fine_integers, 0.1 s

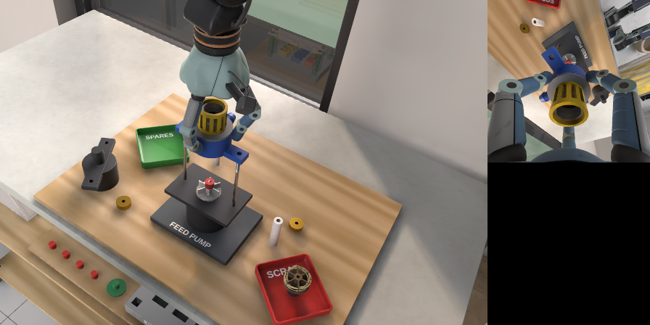R 444 -171 236, 1 0 -100, -38 92 0, 58, tips 0 -37 146, 33 19 146, -32 18 146. Camera -19 -392 689, 67 24 -71, 41 -91 9
44432,-17054,23639,-6094,30759,25,5812,0,-3662,14608,3300,1874,14613,-3170,1830,14615

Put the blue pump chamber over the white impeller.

44487,-17033,22853,-6086,30762,26,4359,0,-2615,14317,1975,1012,14213,-1864,1082,14205
